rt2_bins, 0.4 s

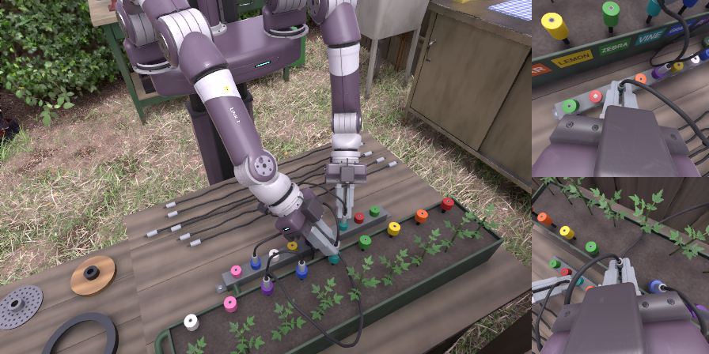R 631 -11 142, 53 44 -72, 65 -76 1, 11. L 532 99 73, 59 -35 -73, -51 -86 0, 11. Base. Camera 920 -247 706, -66 25 -70, 42 91 -6

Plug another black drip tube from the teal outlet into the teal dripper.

0 126 128 119 127 130 127 254 127 127 119 129 129 128 255 128 128 128
